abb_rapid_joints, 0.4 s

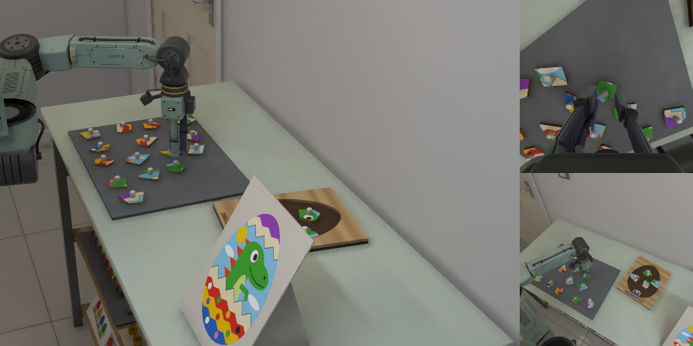R joints -81 103 83 110 -105 -92 0, 641 191 894, 0 0 -100, -50 -86 1, 28. Torso joints 610. Base. Camera 126 -1505 1766, 35 81 -47, 92 -39 2
MoveAbsJ [-81.5,103.4,82.5,110.0,-105.4,-92.3,0.5], vmax, fine, tool0;
g_MoveTo 28.4;
Set_torso [610.2];
Set_base [0.0,0.0,0.0];

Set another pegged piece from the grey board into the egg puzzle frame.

MoveAbsJ [-82.1,102.5,83.1,110.6,-104.2,-91.8,2.0], vmax, fine, tool0;
